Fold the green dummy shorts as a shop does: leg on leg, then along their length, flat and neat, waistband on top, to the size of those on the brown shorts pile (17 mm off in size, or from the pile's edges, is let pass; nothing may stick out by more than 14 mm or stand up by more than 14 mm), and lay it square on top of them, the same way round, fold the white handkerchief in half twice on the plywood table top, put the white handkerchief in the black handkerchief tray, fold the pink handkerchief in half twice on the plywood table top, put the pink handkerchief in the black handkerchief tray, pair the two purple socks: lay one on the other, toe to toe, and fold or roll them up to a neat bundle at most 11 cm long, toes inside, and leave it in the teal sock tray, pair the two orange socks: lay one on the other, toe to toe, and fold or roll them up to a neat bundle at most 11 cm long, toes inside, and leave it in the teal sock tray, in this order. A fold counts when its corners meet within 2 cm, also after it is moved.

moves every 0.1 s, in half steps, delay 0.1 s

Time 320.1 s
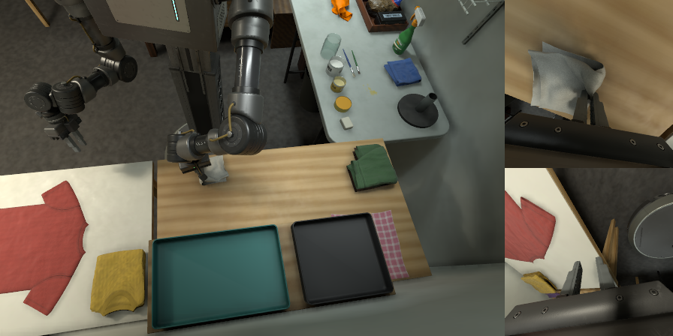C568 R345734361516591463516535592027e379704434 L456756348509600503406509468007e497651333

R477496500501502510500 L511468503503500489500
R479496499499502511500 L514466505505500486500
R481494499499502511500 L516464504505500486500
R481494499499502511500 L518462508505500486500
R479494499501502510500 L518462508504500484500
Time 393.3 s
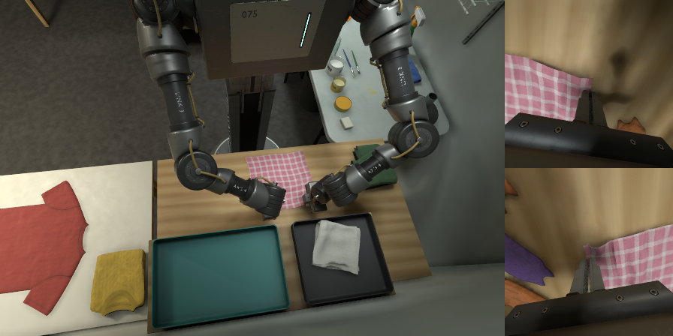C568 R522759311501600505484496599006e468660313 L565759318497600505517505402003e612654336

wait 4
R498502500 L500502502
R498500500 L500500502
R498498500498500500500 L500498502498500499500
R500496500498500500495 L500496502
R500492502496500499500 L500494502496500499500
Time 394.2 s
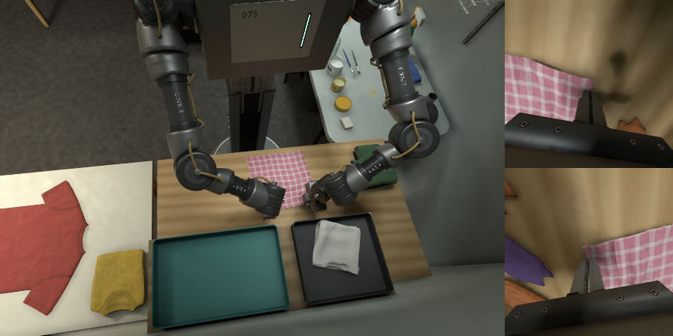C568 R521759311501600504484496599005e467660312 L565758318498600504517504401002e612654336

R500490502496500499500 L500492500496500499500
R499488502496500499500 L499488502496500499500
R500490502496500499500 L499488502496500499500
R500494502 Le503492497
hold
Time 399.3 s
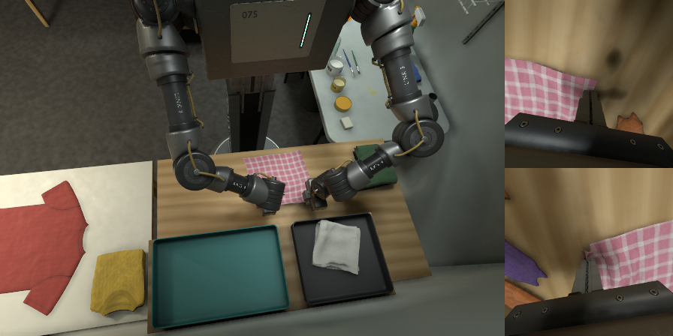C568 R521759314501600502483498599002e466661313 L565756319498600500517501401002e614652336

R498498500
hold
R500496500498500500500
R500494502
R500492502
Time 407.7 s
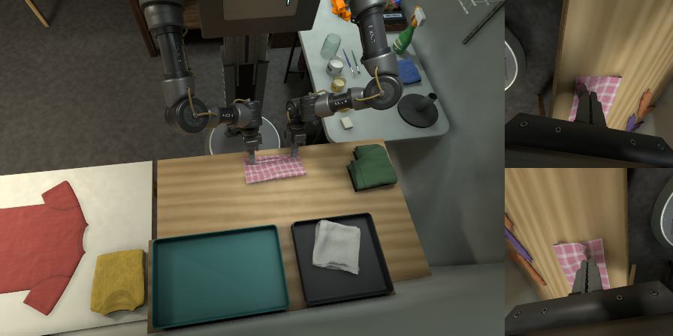C568 R509755360512585448486553584002e457665356 L553755368506585447516447417002e603659379

R500500500500500500500
hold
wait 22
R500490492504500501500 L503488489504500499500
R501478481507500502500 L505474478508500500500e524490504
R503468472509500502500 L509464469511500501500
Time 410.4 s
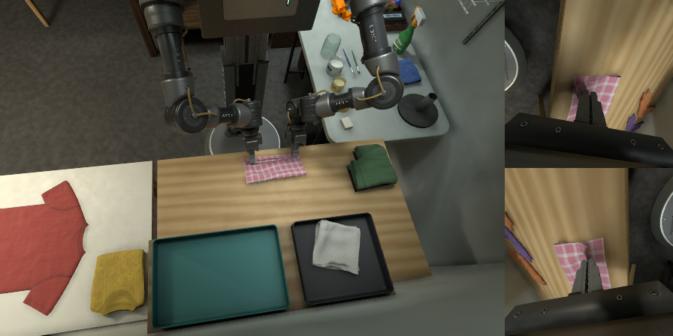C568 R509754360513586450486552584002e457665355 L553753367506585448516448416002e604659379

R506466467511500501500 L509462465511500501500
R507464463513500503500e494458470 L512458460513500503500
R506460457517500504500 L514454457517500502500
R506460453520500505500 L515454453519500503500
R507462449520500505500 L514456449519498503500
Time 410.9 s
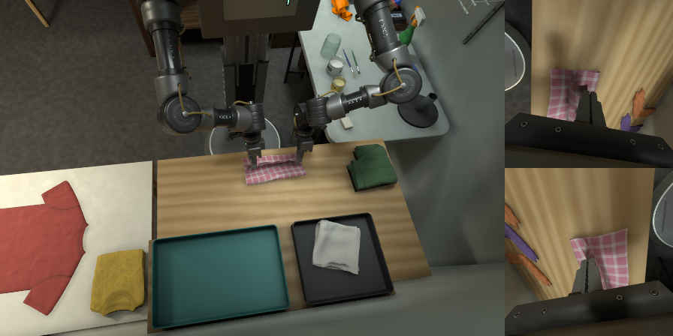C568 R510745351511591460485541590002e454656349 L556743357504591459516459410001e610651377

R511470446517500504500 L514466441517500504495
R510478442515500502500 L513476439515500502500e502458483
R509484448515500502500 L513484445515500502500e498464484
R507488461513500501500 L507490461513500503500
R500496492500500500500 L502496491500500500500
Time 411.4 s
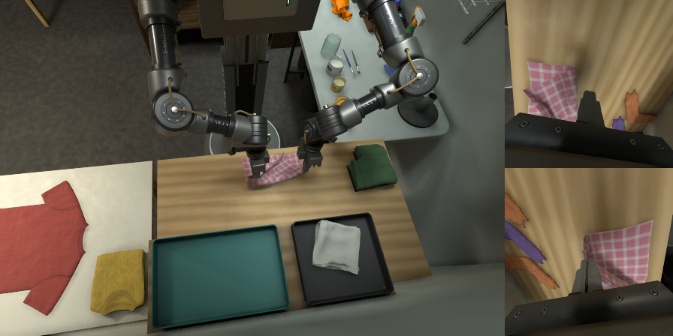C568 R512739337508596474484527595002e452646344 L559736343501596473518473405000e611640373

R497502521485500498500 L498502523485500498500
R494506547476500496500 L495506551476500496500
R492508558474500494500 L491510562474500494500
R491512554476500496500e517532518 L490516556476500496500
R491518546481500497500e522534521 L492522548479500497500
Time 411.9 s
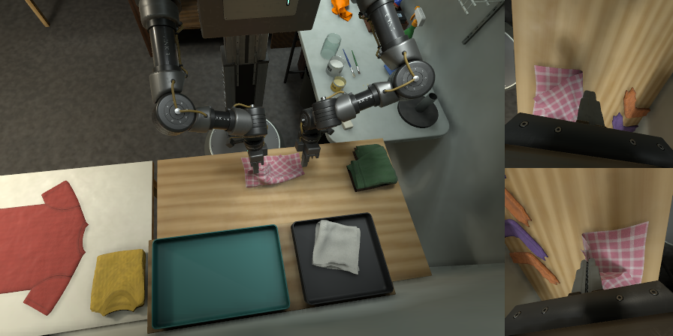C568 R511740345511591461485541590002e452650345 L558737352504591460517459410000e612644375

R491524537481502497500e521538524 L492526541481500497500e489542515
R492528535481500497500 L495528536483500496500e485538514
R495518522487500497500 L496518524487500497500e487524507
R498506509 L499508511
hold
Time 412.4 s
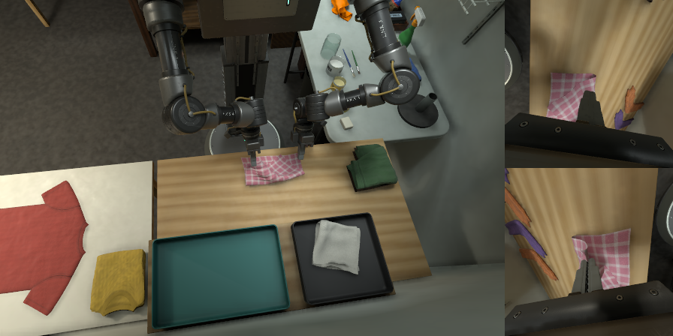C568 R510745353513585448486553583002e457658351 L557743360506584447516447417000e610653378

hold
hold
L487502507513502503510
L475504515526504504519
L467508517532504504500
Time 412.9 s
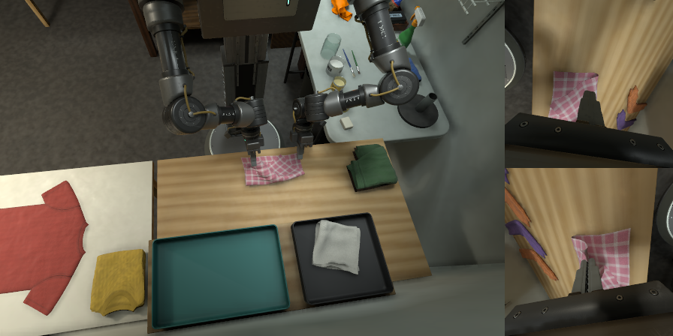C568 R510745353513585448486553584002e457659351 L555743361505587451515451414000e610653378

L465510517534504506521
L463514518534504506500
L463516518534506506500
L460522521534504504500
L456528520533502502500
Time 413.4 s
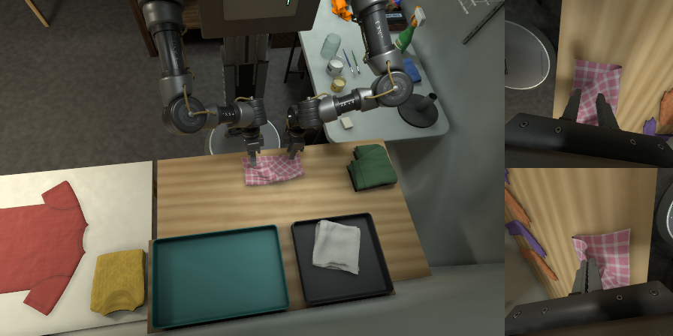C568 R510745353513585448486553584002e457659351 L546747365500598479513479403028e604653376

L457536519533500502500
L466538513533500502500
L481538507521500501500e466512496
L495534503508500500500
L500524502
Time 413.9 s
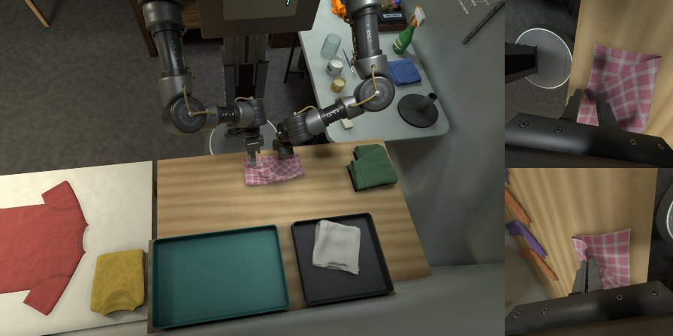C568 R509745353513585448486553584002e457659351 L538756369499600503513503401028e593657374

L500514502
L500506500
L500504500
hold
hold
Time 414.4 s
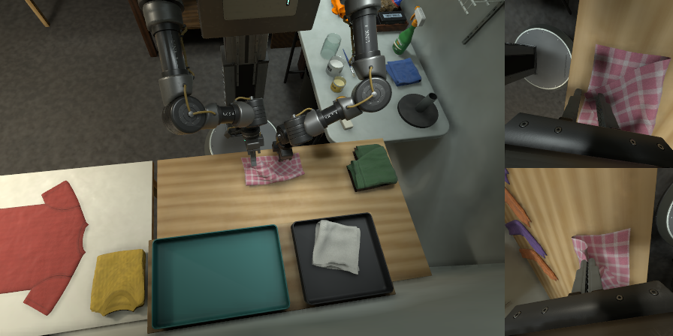C568 R510745353513585448486553584002e457658351 L538758369499600503513503401028e592659374

L500502498500500500497
L500502498500500502494
L500502498
L501502498502500500497
L501502496502500500500
L501502496502500500497
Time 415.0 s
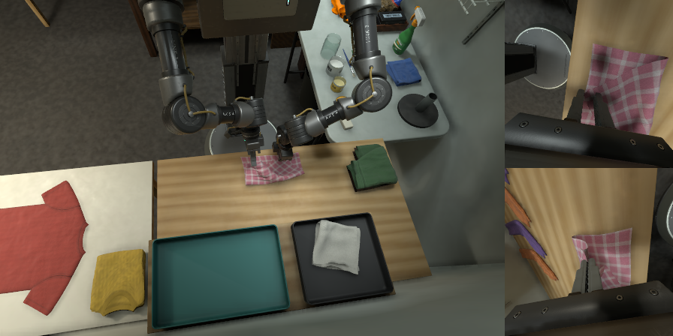C568 R510745353513585448486553584002e457658351 L538758369499600503513504401019e592658374

L501502496
L501502496502500501500
hold
L501502498
hold
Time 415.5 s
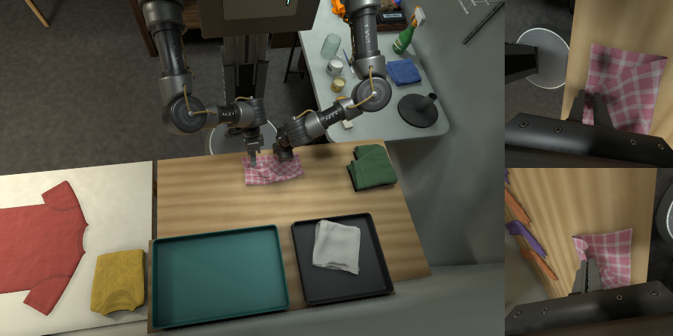C568 R510745353513585448486553584002e457658351 L538758368498600505513505401016e591658374

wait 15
L501502498502500500496
L501502496502500500493
L501502496504500499500
L501500496504500501497
L500500494504500501500
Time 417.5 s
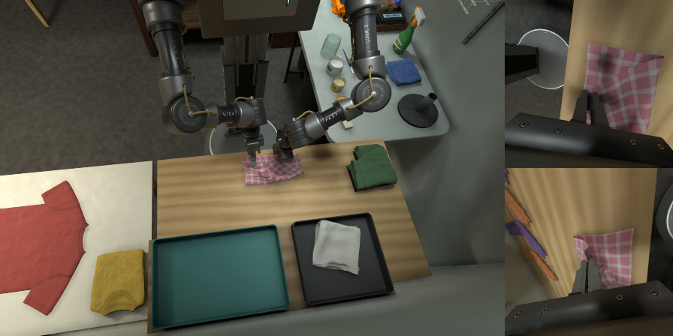C568 R510745353513585448486553584002e457658351 L539758367499600507513507401002e591658374

L500500494504500501500
hold
L501502496
hold
hold
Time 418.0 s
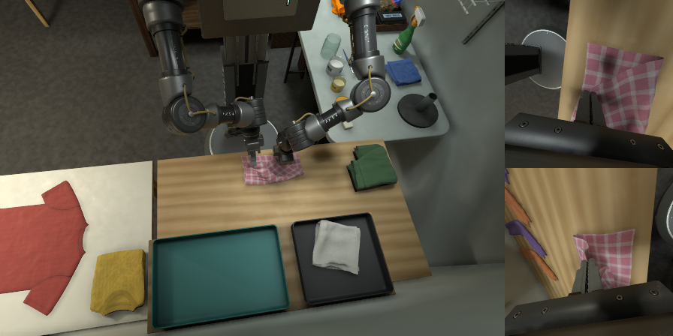C568 R510745353513585448486553584002e457658351 L539758366498600509513509401001e590658373

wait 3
L500498500
L502494500
L502488500494502500500
L503484497490506501500
L505480495487508499500
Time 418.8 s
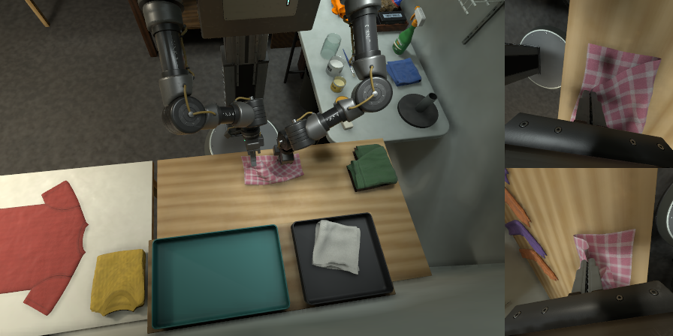C568 R510745353513585448486553584002e457659351 L539757366498600507512507401001e591657373

L507480494487506499500
L505486495492504500500
hold
hold
hold
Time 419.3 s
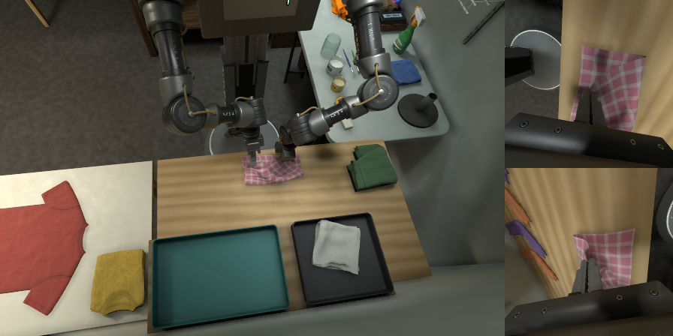C568 R510745353513585448486553584002e457658351 L540754364498600500508500400001e594655373

hold
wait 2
R500496498502500501500 L511482493494514500500
R501494496507500502500 L523466484490528501500
R499490490509500502500 L533458475488534501500
R500490485511500501500 L536460470488534501500
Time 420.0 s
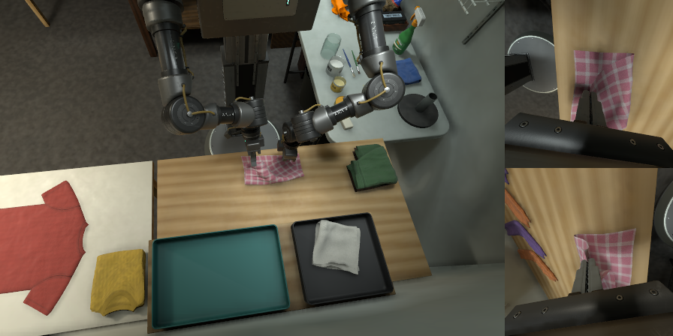C568 R510744352512586451486550585002e457658350 L543749362498600496496496400001e597652372

R501486479513500501500 L541458460490536501500
R503482470513500503500 L545456449492536500500e547446496
R501484465515500502500 L546462445492536502500e543448499
R504484460515500502500 L543468443492534502500
R503488462513500503500 L532478448495528503500
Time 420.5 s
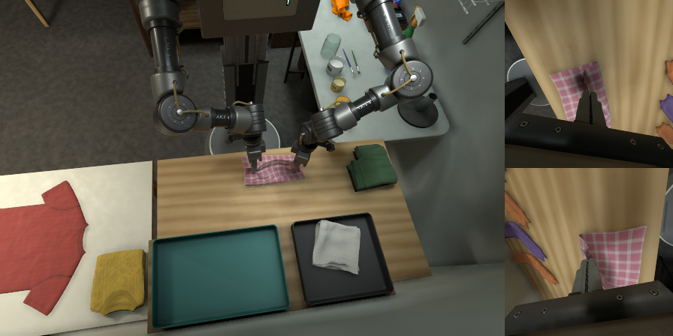C568 R510740345510592461485540590002e453651346 L553739351494599489465487407001e608640371

R504490468511498501500 L522486455495522503500
R504494474511500501500 L514492465494520501500
R501496481508500500500 L509496477494518501500
R498500500498500500500 L502498501489512505500
R495504520489500499500e505506503 L500500523482504511500
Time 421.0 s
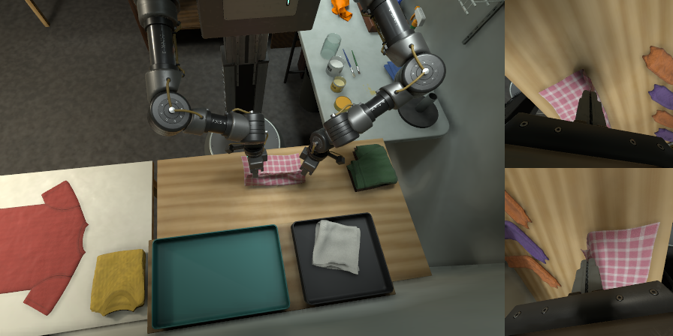C568 R511738338509595469484532593002e450646344 L557737342489598486449482416001e613635372

R493506537483500498500 L499502546479500514500
R493508543483500496500 L497504554479498514500
R493512543483500496500 L496508555479500514500
R491516537483500496500 L494514547479500514500
R492520533483500496500 L495522545479500514500e546544565
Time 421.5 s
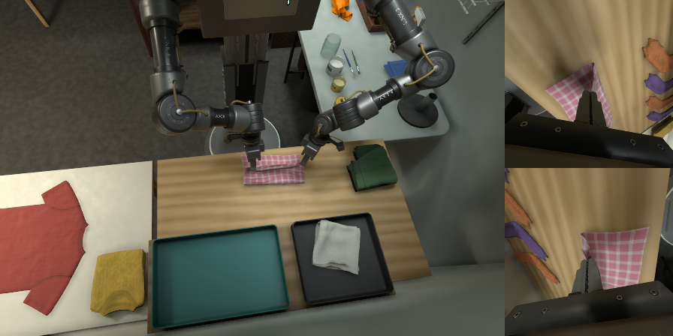C568 R509741347511589456485545588002e452651346 L557738353478592469452462421001e626641383

R492526535483500498500 L494532547479500514500e539552571
R493536539 L493546551477500514500e532568583
R493544539 L495556553475500515500e521580590
R493548531 L499558544478500512500
R497542521500500498500e511514512 L499548529486500508500
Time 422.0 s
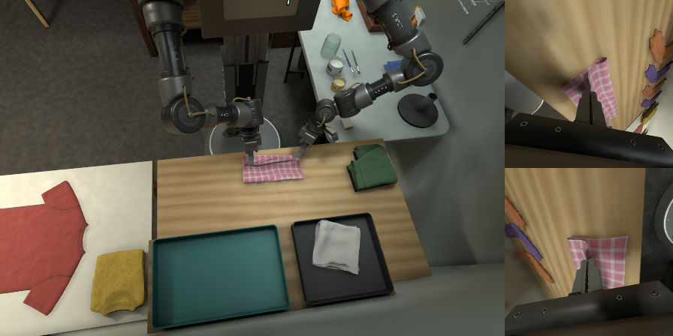C568 R507749356512585448486553584002e455661352 L556748365468582452457443430001e634656401

R498526509e509502504 L497530513493500504500
R499512502500500500500
R498502499
hold
hold
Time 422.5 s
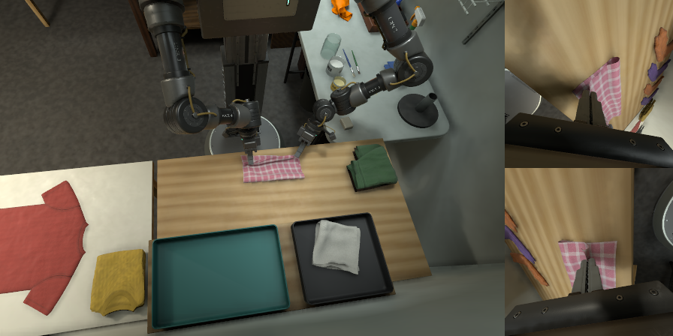C568 R507754358513585448486553584002e457663354 L555753368466579449459438433001e634663408

hold
R497502513498510499500 L500506502500508500500
R494506526496516499500 L503512503500514500500
R493508529496514501500 L505512505500514500500
R495508520498506500500 L505508505500508500500
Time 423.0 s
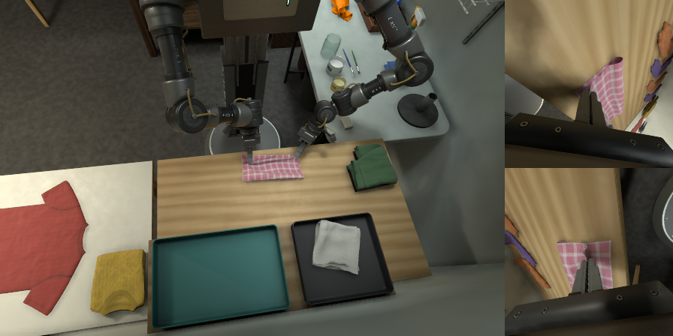C568 R506755362509584447492554584002e456668357 L556755368463579451455438435001e634662407

R497508513 L503506503500504500500
R498508509 L502506501500504500500
hold
R499502502
hold
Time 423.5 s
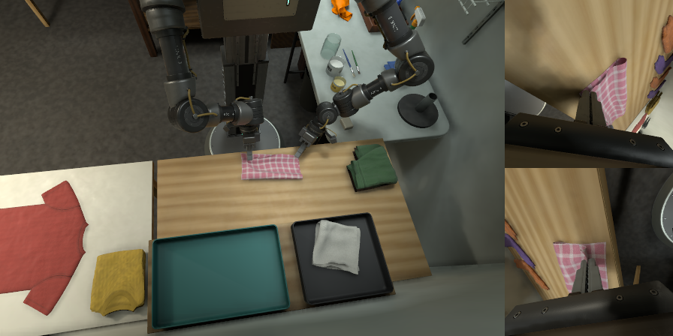C568 R506756364509584446493555584002e456672361 L556756369461579452453438437001e635662407

hold
hold
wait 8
R499498496500500500510 L497496497500500500507
R500496492500500500512 L496494493500500500512
R500496492 L496494493
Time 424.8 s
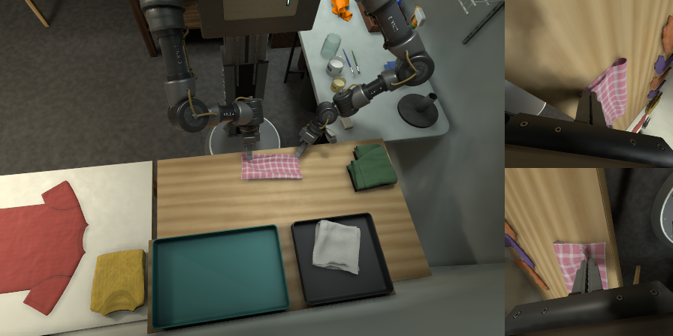C568 R506756364509584446493554584002e456672361 L556756369461579452453438437001e635662407

R501496496 L497496497501500498500
R500498502508500500500e502488491 L499500502509500494500
R500500508517500502500e498482484 L502502508517500487500
R499502513521500503500e494480483 L507504511521500484500
R498504517523500502500 L509504512523500484500
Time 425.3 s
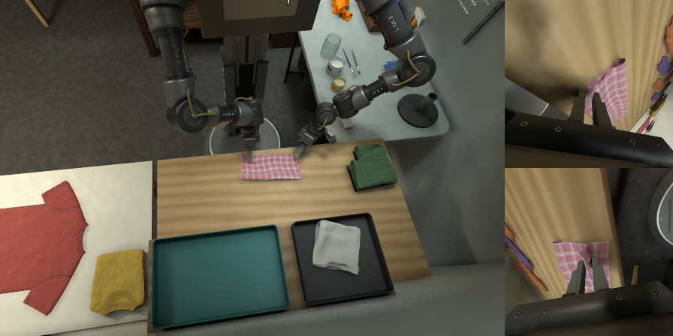C568 R506755364508587451492550586014e456669358 L556756369464583457450444434013e634660404

R499506519526500504500 L512506515524500481500
R499506521530500503500 L511504518528500480500
R500504523532498504500 L513504519529502478500
R498502525534498504500 L515504519529502478500
R499502537533500502500 L518504522526500479500e460482450
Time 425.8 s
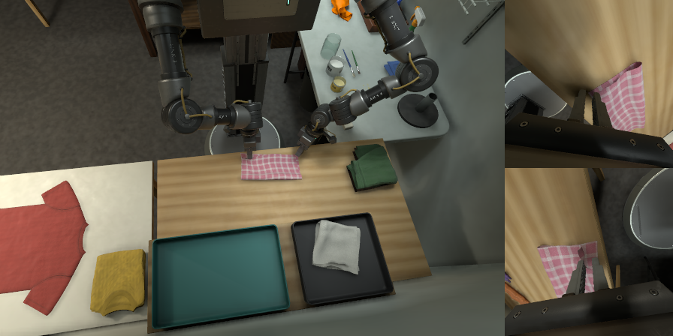C568 R506757369506596472491528595014e453666356 L559757372478595475443467425013e628655393

R497500544530500503500 L521500526523500484500
R496492532522500498500 L520492520518504489500
R493482512515500494500 L515482511513510495500
R484464494510500491500e457474476 L511464501510512498500
R475448484508498492500 L510448498510512498500
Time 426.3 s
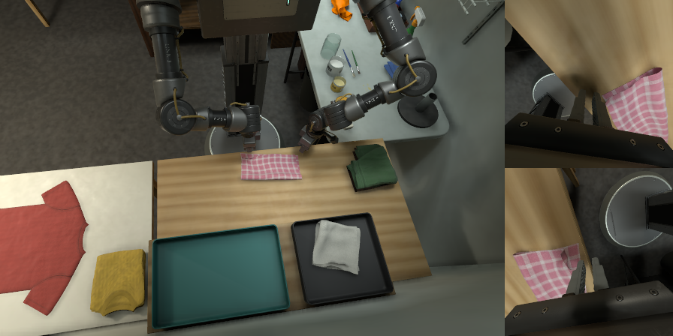C568 R505755376507600494491507599014e448665354 L564755377490599492438488423013e622650385

R466432474510498491500 L507430494510512498500
R465426468510500491500 L504426493510512498500
R475446475 L503448495
R489478490501500498500 L502478500504502499500
hold
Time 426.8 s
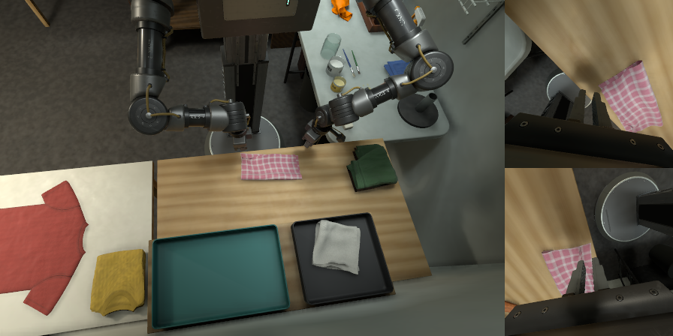C568 R498740370514599501491500600014e434655347 L565740375491600500430494428013e624639380

hold
L500502500
hold
hold
L496500501
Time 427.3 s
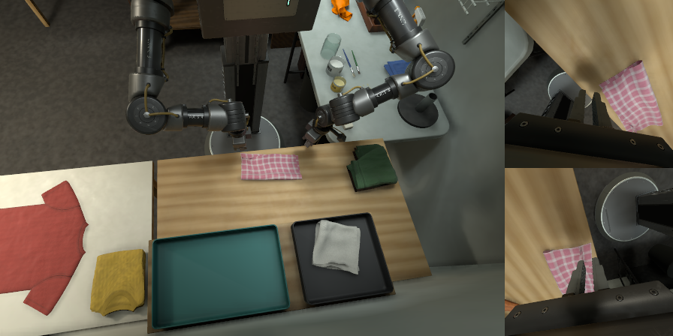C568 R498740370514599501490500600014e433654347 L565740376491600501431495428013e624639380

hold
hold
hold
hold
R509508479500500508495 L480510487499516496495
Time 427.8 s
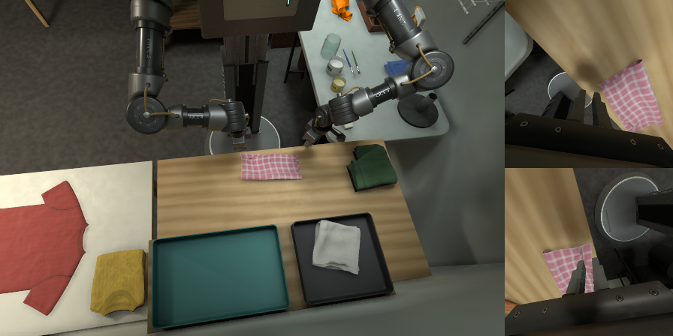C568 R498740370514599501490500600014e433654347 L565740376491600501431495428013e623639380

R517516461500502515486 L461522475498532492486
R519520454499504519500 L451528471497540488500e415510452
R513526464498504517500 L459530476497538488500
R509532477497502513500 L466532480498528492500
R504538491 L474534488499514496500
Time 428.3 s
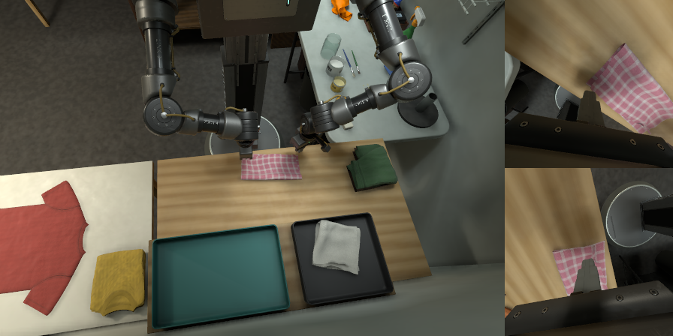C568 R501745362502600500492500600000e444654347 L556746370499600501414499449000e609641372

R503540495 L479536491
R501542496 L484536494
R500538500 L491536496
R499530504 L495532497
R499518511 L498526500
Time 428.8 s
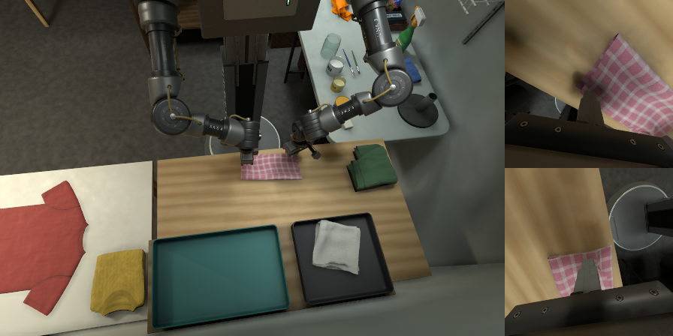C568 R501755361500600500492500600000e448659350 L552755368500600501412500452000e601647371

R499510519e503504503 L500518500
R497506528 L500512502
R495504530
R496506526
R498508515
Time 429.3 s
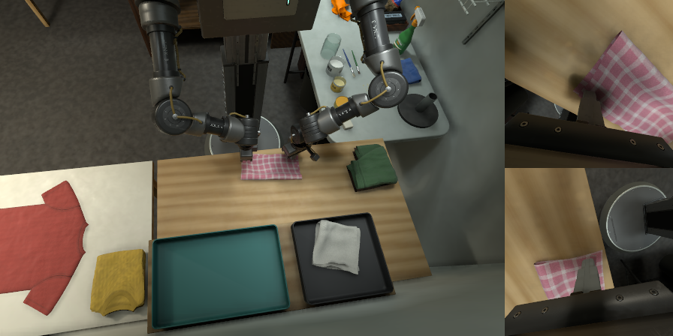C568 R501757366500600499492501600000e448661351 L552759368500600500412500452000e600650372

R500508508 L502502500
R500506502 L504502499
L508502500
L513502501
R502500500 L513502501
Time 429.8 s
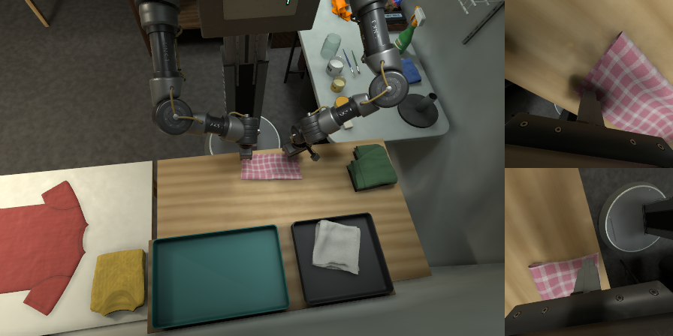C568 R501759368500600499492501600000e448662352 L552759368500600500412500452000e600650373

R505496497 L510502499
R513494495
R521492495
R526496497
R525500500
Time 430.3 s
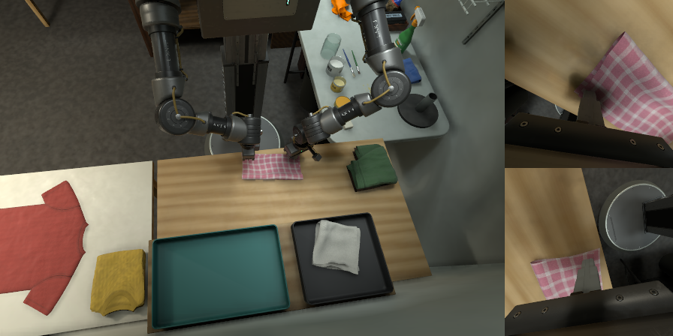C568 R504757367500600500493500600000e450662352 L554759368500600500412500452000e602650373

R517506502
R507504502 L502498500
R500490502 L502484500
R498472500501500498510 L502470500500504500510
R491460498500500494509 L501462498502512501509
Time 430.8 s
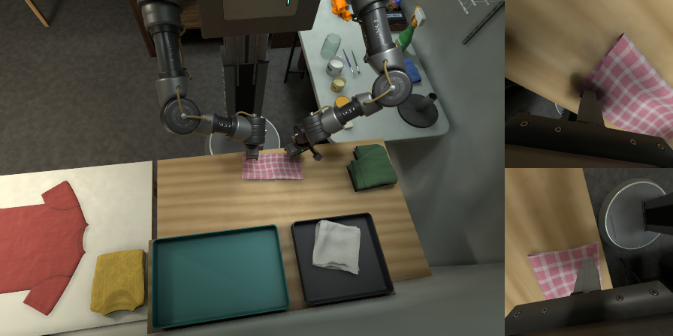C568 R506757367500600500492500600000e453662353 L554757368500600500412500453000e602649373

R482458494501500489514 L501460496504518501514
R468460488501500487500 L500458492507522502500e502458483
R456460482501500487512 L501456487507522502512
R443456480501500487500 L504456483507522502500
R441456478501500489500e406466487 L506458484504522501500
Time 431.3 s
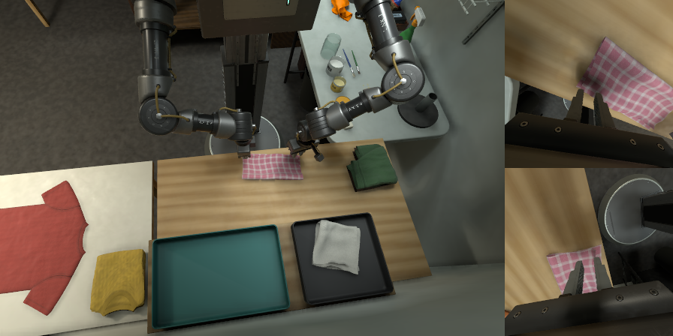C568 R499746365509600500492500600020e440657349 L554746366498600505405500468020e604640369

R459472486502500493500e436474492 L503470489502514501500
R484488496
hold
hold
hold
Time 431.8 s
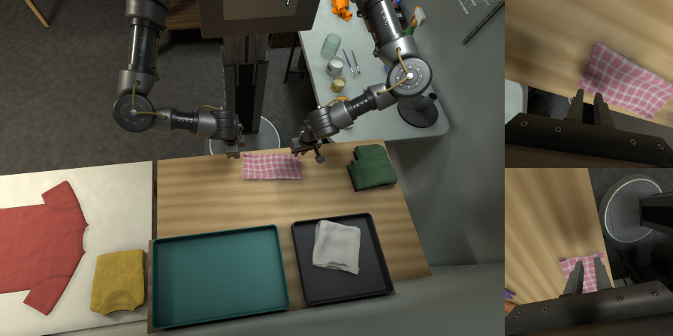C568 R492741362514599501492500600020e427652347 L555741364498600506403500475020e604635368

hold
hold
R499502502 L500500500
hold
hold
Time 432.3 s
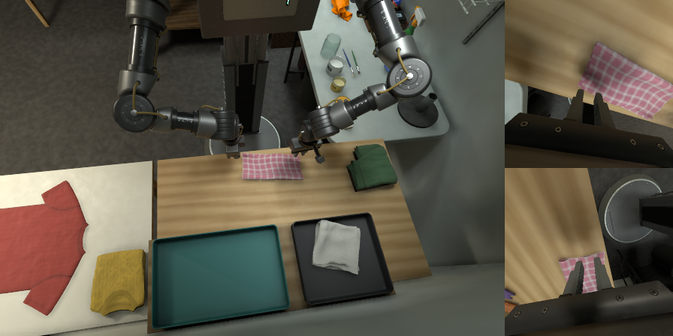C568 R492741362514599501492500600020e427652347 L555741364498600506403500475020e604635368

hold
hold
R483498496500500498500 L485496498500502500500
R463496491499502496500 L468494496500506500503
R439496487500504494500 L448490491498508499500
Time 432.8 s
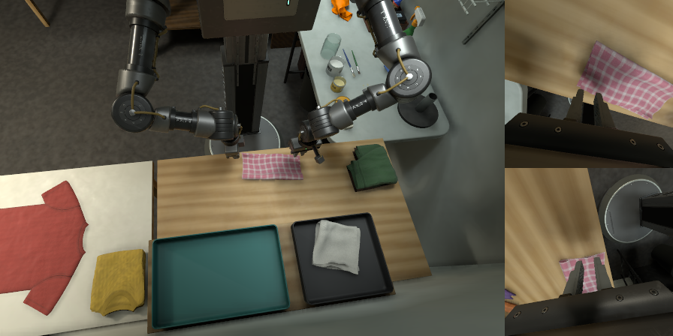C568 R491741362514599501493500600020e426652347 L553741364498600507403500476020e604635368

R424496485500504492500 L433490488498510499505
R420496486500504492500 L425492488498510499500
R424496486500504492500 L425496490498510499500
R429498489500504492500e411478533 L425498488496510499500
R433498490500504492500 L425502488496512499503
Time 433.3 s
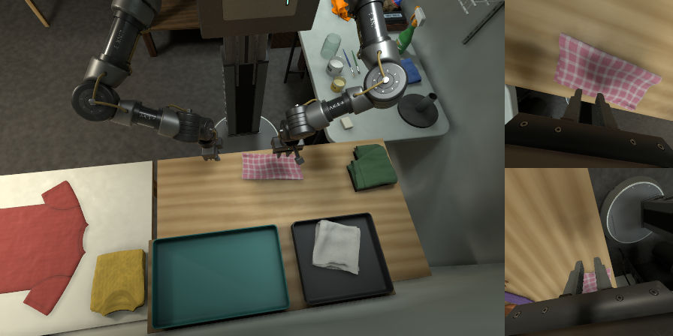C568 R472740359521598500496501600020e403649353 L536740361500600505401500485026e589636363

R436500492502504491500 L425506490498512499500
R438502491502504491500 L423510491498510499500e416506495
R440504493500502492500 L423514489497510497500
R445504494499502490500 L422520487497510497503
R448504497499502490500 L423526489497510497500e416534518
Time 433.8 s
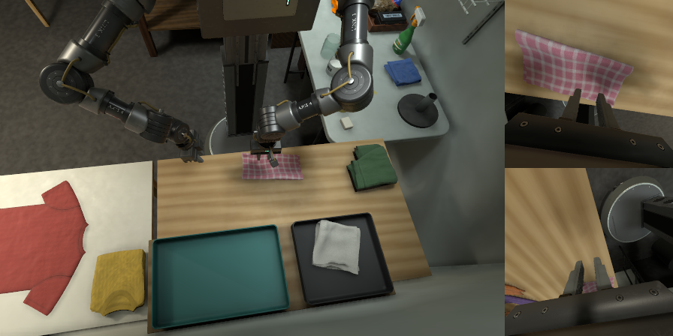C568 R457741357528596500499500600020e385644363 L517742359502600502400502494032e568638362

R452504498500504492500 L427530490498510499500e424542524
R463504499500502494500 L440528493498508499500e436538525
R473504501500502494500 L457520493498506499500e454532522
L476512496
R496502499
